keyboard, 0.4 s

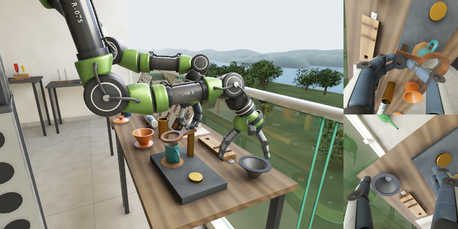R 234 333 586, -1 100 1, -99 -1 11, 126, tips 0 -75 146, 12 74 146, -12 74 146. L 75 295 764, 10 99 6, -78 12 -61, 22, tips 0 20 145, 12 -20 147, -12 -19 146. Base. Camera 471, 0 31 95, 100 1 0

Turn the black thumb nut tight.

L> e4 x15 thumb 0 4 1 index 0 -2 1 middle 0 -2 1
